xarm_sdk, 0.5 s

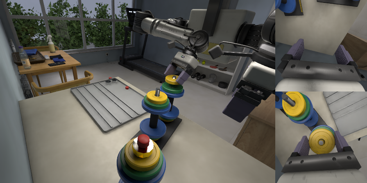R 485 81 254, 54 -15 -83, -28 -96 -1, 73. L 606 348 308, 2 -17 -99, -99 -14 0, 94. Base. Camera 977 397 479, -59 -65 -48, -76 65 6
right.set_servo_cartesian([484.8, 81.3, 254.3, -179.6, -33.9, -16.3])
right.set_gripper_position(662)
left.set_servo_cartesian([606.1, 347.9, 307.9, 179.7, -9.9, -81.7])
left.set_gripper_position(850)
base.move(0.0, 0.0, 0.0)

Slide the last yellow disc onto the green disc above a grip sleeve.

right.set_servo_cartesian([484.1, 81.3, 233.5, -179.5, -33.8, -16.3])
right.set_gripper_position(572)
left.set_servo_cartesian([606.2, 348.0, 308.0, 179.7, -9.9, -81.7])
base.move(0.1, 0.0, 0.0)
